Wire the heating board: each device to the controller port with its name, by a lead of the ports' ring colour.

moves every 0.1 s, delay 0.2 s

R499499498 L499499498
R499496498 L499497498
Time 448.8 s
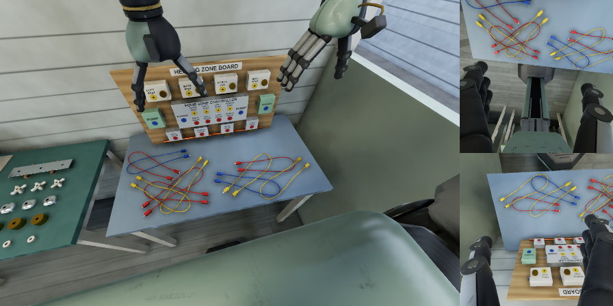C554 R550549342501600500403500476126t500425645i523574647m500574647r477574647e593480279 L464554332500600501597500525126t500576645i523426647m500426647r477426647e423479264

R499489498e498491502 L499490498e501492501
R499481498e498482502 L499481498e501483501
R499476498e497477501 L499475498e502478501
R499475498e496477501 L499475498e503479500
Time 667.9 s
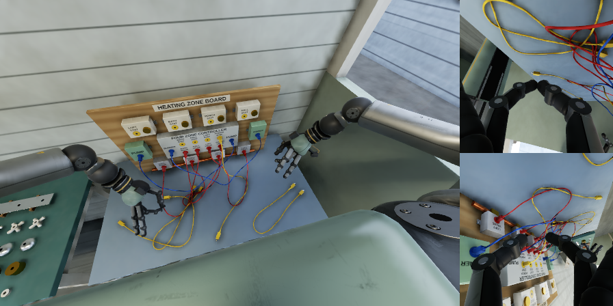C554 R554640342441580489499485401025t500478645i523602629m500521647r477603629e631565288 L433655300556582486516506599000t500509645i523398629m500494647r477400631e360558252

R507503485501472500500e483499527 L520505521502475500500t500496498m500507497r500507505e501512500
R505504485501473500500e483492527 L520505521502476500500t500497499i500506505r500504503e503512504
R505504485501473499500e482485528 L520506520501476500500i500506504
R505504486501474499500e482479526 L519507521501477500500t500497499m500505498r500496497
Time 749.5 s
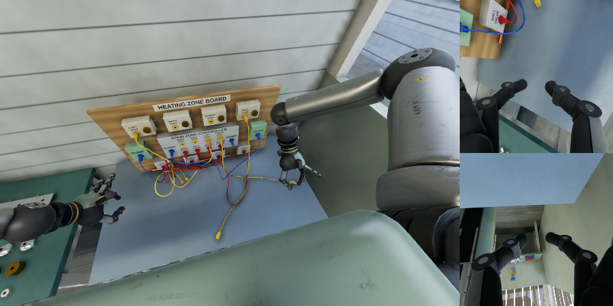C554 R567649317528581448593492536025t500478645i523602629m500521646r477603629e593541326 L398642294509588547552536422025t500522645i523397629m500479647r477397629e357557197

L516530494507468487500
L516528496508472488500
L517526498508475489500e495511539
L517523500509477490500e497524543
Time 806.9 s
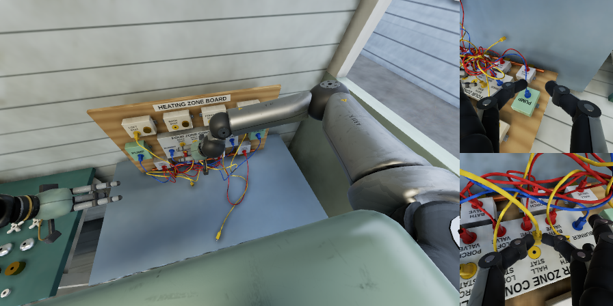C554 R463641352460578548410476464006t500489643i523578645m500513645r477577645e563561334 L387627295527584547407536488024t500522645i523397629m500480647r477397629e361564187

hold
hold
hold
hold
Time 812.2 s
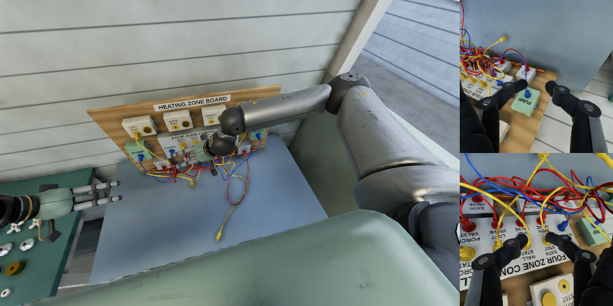C554 R468634342452579538421480442024t500479645i523602629m500521647r477600632e573556333 L388627295527584547408536488024t500522645i523397629m500480647r477397629e362564187

R514517460502461498500
R513520462503462499500
R514523463503461499500e509506496
R514524464503461500500e500505499
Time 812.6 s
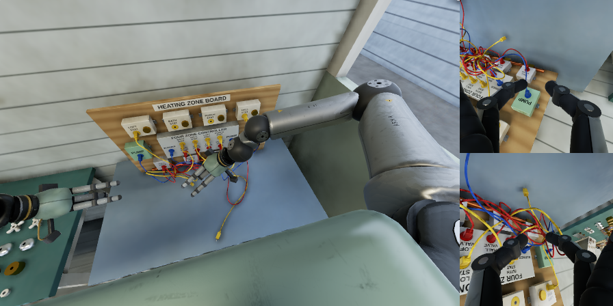C554 R473638323441580510463484409024t500479645i523603629m500521647r477602629e587559329 L387626295527584547407536488024t500522645i523397629m500480647r477397629e361564187

R513525466503462500500e492504503
R513527465503461500500
R511528467503462501500
R511529468503463501500
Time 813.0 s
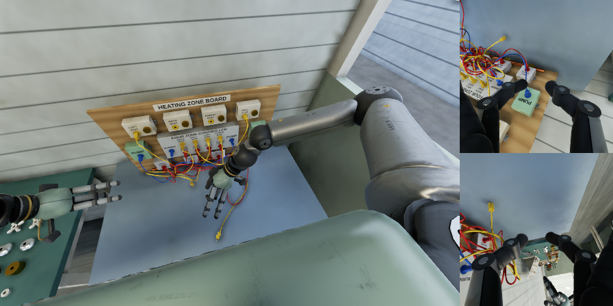C554 R480651305446581476526489404024t500479645i523603629m500521647r477602629e586562329 L387627295527584547407536488024t500522645i523397629m500480647r477397629e361564187

R511529468503463501500
R510531468503463502500e457507509
R510534470503463503500e453509507
R509537473502468502500e455514503
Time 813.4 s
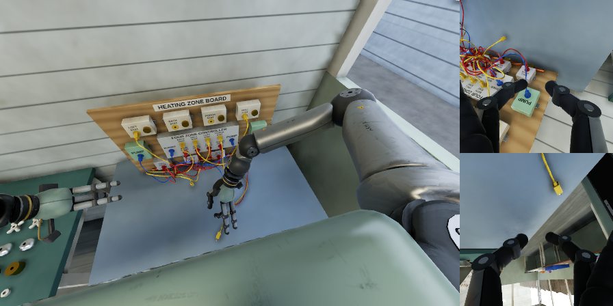C554 R484662292462581455569493428024t500479645i523603629m500521647r477602629e577565332 L387627295527584547407536488024t500522645i523397629m500480647r477397629e361564187

R508541477501476501500e460519499
R506538484501485501500e472521496
R504527492e485516496
R503516497
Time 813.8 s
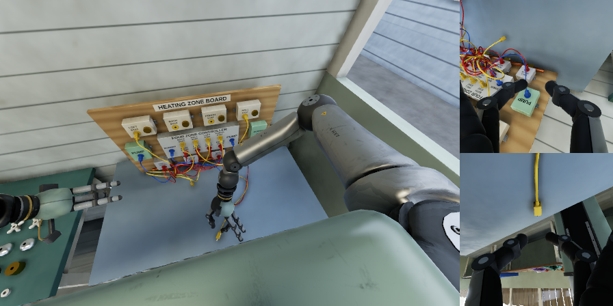C554 R489681279485581444596497471024t500479645i523603629m500521647r477602629e555574332 L388627295527584547407536488024t500522645i523397629m500480647r477397629e362564187

hold
hold
R500499499
hold
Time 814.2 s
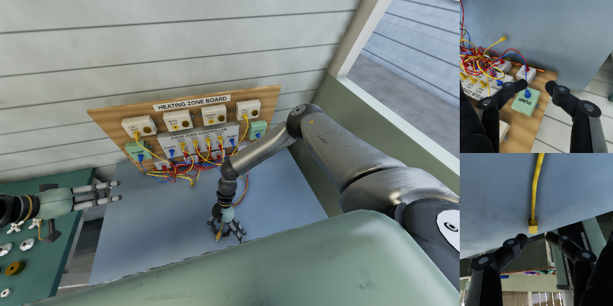C554 R489687278486582444596497473024t500479645i523603629m500521647r477602629e554576332 L388627295527584547407536488024t500522645i523397629m500480647r477397629e361564187

hold
R501499500
R500499500
hold
hold
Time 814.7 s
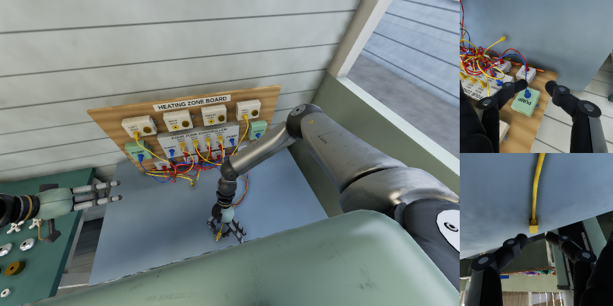C554 R489687278486582444596497473024t500479645i523603629m500521647r477602629e554576332 L388627295527584547407536488024t500522645i523397629m500480647r477397629e361564187

hold
R501503500500499500500
R500506501500498500500
R500507500500498501500
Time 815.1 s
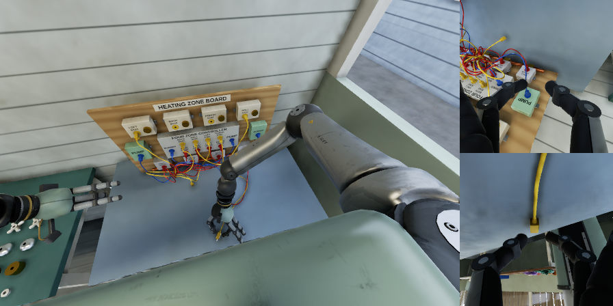C554 R489687278486582444596497473024t500479645i523603629m500521647r477602629e554576332 L388627295527584547407536488024t500522645i523397629m500480647r477397629e361564187

R500507500500498501500
R501506500
R501504500
R501503499
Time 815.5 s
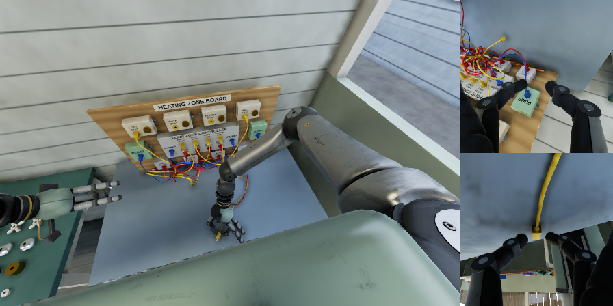C554 R488690279488581443597498476024t500479645i523603629m500521647r477602629e551578331 L388627295527584547407536488024t500522645i523397629m500480647r477397629e361564187

R501502499e502506498
hold
hold
hold
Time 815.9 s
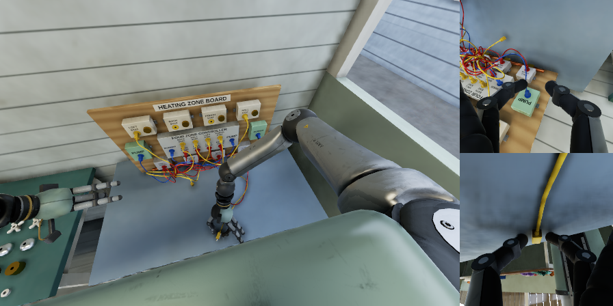C554 R489691279488581443597498476024t500479645i523603629m500521647r477602629e551580331 L388627295527584547407536488024t500522645i523397629m500480647r477397629e361564187

Rt500503501m500496500
Rt500504501m500494500
Rt500505500m500494500
Rt500506500m500494500
Rt500506500m500494500
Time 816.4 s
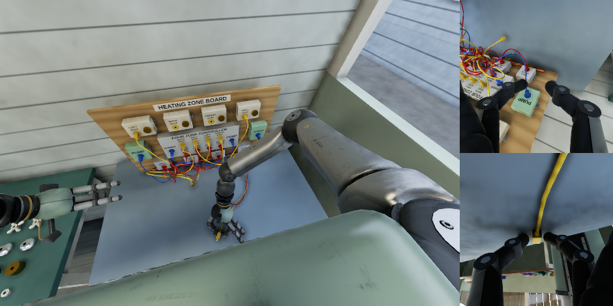C554 R488691279488582443597498476018t500481645i523603629m500517647r477602629e552580330 L388627295527584547407536488024t500522645i523397629m500480647r477397629e361564187

Rt500506500m500494500
Rt500507497m500488495r500499501
Rt500522488i500497503m500466479r500496504
Rt500534477i500494505m500451459r500494505
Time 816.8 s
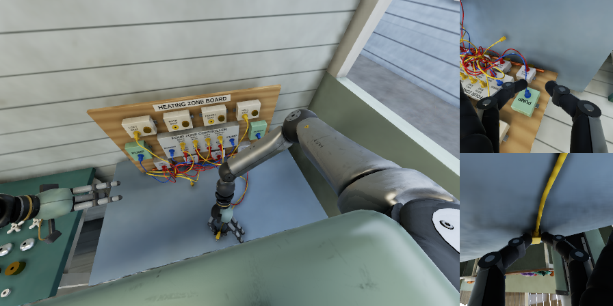C554 R488691279488582443597498476010t500485646i523603629m500513648r477602629e552580330 L388627295527584547407536488024t500522645i523397629m500480647r477397629e361564187

Rt500537474i500492506m500449454r500494505
Rt500537474i500494505r500494505
Rt500536475i500494505m500448453r500494505
Ri500493505r500493505
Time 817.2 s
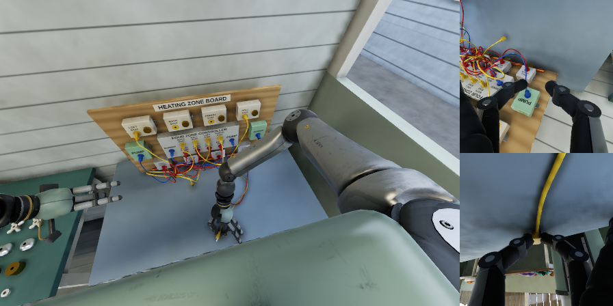C554 R488691279488582443597498476006t500488644i523595635m500512646r477596635e552580330 L388627295527584547407536488024t500522645i523397629m500480647r477397629e361564187

Ri500494504
hold
R501495500i500495503r500496502
R501488500i500495503r500495503
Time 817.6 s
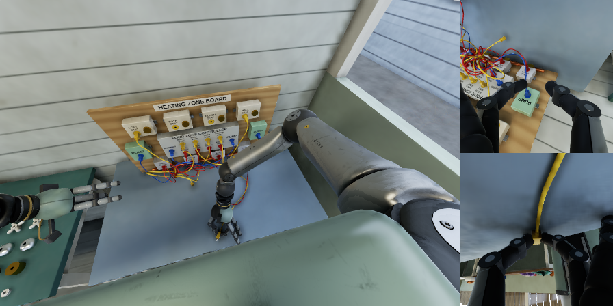C554 R488691279488582443597498476006t500488644i523590639m500512646r477589640e552580331 L388627295527584547407536488024t500522645i523397629m500480647r477397629e361564187

R502475503500504500500t500535476i500495503r500495503
R503460509500512499500i500496502r500495502
R503451515499521499500
R504450520499529498500
